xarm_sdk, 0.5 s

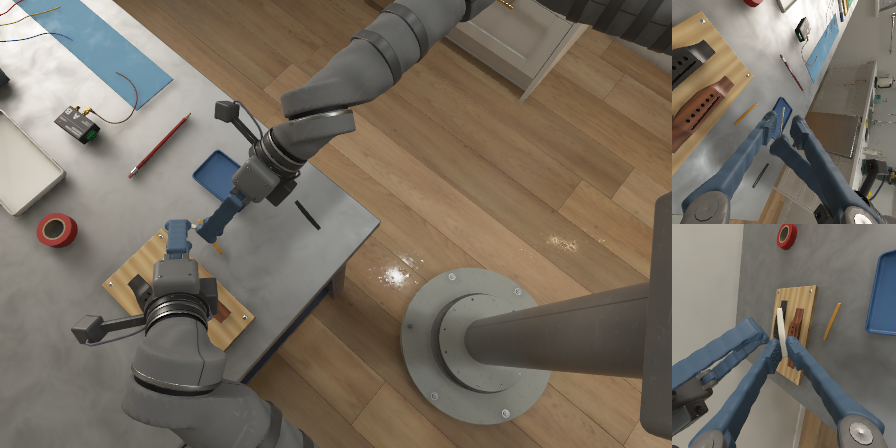R 707 54 133, 53 58 -62, -1 -72 -69, 7. L 737 86 157, 49 -61 -62, 5 -69 72, 20. Camera 475 172 735, 8 -28 -96, -96 -28 0
right.set_servo_cartesian([706.6, 54.3, 133.2, -131.9, -22.3, -23.5])
right.set_gripper_position(46)
left.set_servo_cartesian([737.2, 86.5, 157.3, 130.7, -17.9, 23.9])
left.set_gripper_position(135)

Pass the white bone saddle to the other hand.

right.set_servo_cartesian([706.6, 54.2, 133.2, -132.0, -22.3, -23.5])
right.set_gripper_position(2)
left.set_servo_cartesian([751.2, 71.2, 138.8, 132.8, -17.8, 22.6])
left.set_gripper_position(96)
